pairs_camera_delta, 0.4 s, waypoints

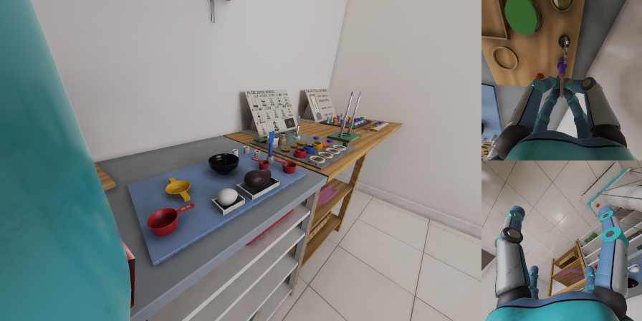R 505 20 -183, 0 91 42, -64 -33 70, 126, tips 0 -73 123, 72 0 123, 0 72 123, -72 0 123. L -622 -70 493, 0 91 42, -98 9 -18, 5, tips 0 10 122, 8 0 122, 0 -9 123, -9 0 123. Base. Head 50 25. Camera 291, 0 -91 -42

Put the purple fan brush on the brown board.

R: position x=+0 y=+0 z=+0 thumb thumb_x=+0 thumb_y=+0 thumb_z=+0 middle middle_x=+0 middle_y=+0 middle_z=+0 ring ring_x=+0 ring_y=+0 ring_z=+0 | L: position x=+0 y=+0 z=+0 grip=+4 thumb thumb_x=+0 thumb_y=+2 thumb_z=+0 index index_x=+3 index_y=+0 index_z=+0 middle middle_x=+0 middle_y=-2 middle_z=+0 ring ring_x=-2 ring_y=+0 ring_z=+0 | base forward=+0 left=+0 turn_left=+0.0
